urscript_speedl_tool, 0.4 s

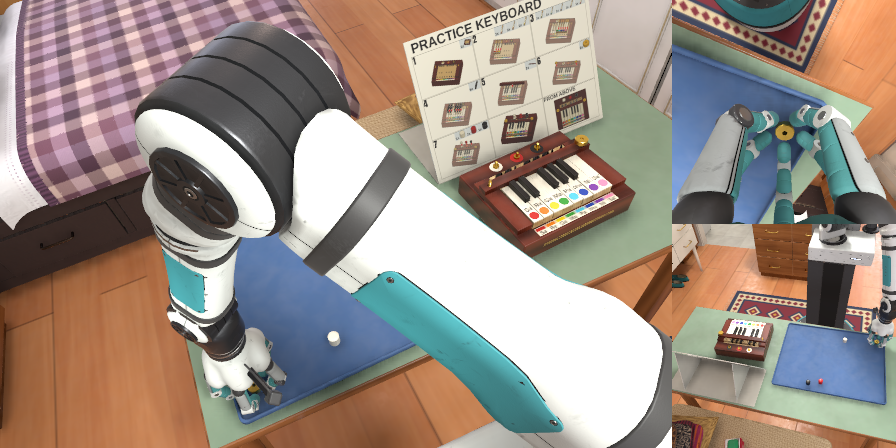R -245 800 331, 0 100 0, -98 0 18, 33, tips 0 -24 146, 23 -7 146, 14 20 147, -14 20 147, -23 -8 147. Base. Camera 826, -10 77 63, 99 13 0

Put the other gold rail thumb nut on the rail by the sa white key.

speedl(in_tool([0.000, -0.001, 0.008, 0.00, 0.00, 0.00]), a=5)
rq_move(209)
set_thumb([0.000, 0.006, 0.001])
set_index([-0.008, 0.004, 0.000])
set_middle([-0.009, -0.006, 0.001])
set_ring([0.004, -0.006, 0.001])
set_little([0.008, 0.001, 0.002])
set_base([0.000, 0.000, 0.000])
